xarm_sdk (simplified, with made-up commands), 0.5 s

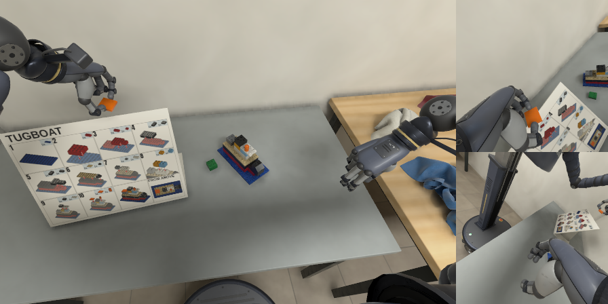R 354 -387 172, 0 0 -100, -20 98 0, 43, tips 15 18 125, 24 75 125, 6 76 126, -10 40 66, -21 39 59. L 557 219 328, -2 -4 -100, -96 27 0, 16, tips 17 -25 108, 17 -66 108, 6 -45 63, -10 -43 56, -22 -41 51. Base. Camera 124 -10 666, 60 -8 -79, -13 -99 0
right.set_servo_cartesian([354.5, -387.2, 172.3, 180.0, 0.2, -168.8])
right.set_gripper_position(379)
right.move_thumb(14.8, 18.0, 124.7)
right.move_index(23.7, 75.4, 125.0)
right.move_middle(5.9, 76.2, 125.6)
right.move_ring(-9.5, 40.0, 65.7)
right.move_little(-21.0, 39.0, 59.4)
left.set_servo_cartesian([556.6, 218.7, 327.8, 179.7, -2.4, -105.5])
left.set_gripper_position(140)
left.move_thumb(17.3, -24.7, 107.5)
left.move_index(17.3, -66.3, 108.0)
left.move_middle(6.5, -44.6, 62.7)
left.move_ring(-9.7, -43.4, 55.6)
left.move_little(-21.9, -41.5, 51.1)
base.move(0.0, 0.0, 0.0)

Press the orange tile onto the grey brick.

right.set_servo_cartesian([354.4, -387.3, 172.2, 179.9, 0.2, -168.8])
right.set_gripper_position(381)
right.move_ring(-9.6, 39.4, 65.7)
right.move_little(-20.8, 39.0, 59.4)
left.set_servo_cartesian([587.0, 98.5, 328.4, 180.3, -2.8, -118.0])
left.set_gripper_position(7)
left.move_thumb(18.1, -40.6, 100.4)
left.move_index(19.7, -50.8, 100.4)
left.move_middle(6.5, -44.6, 62.6)
left.move_ring(-9.8, -43.7, 55.4)
left.move_little(-21.2, -40.7, 51.8)
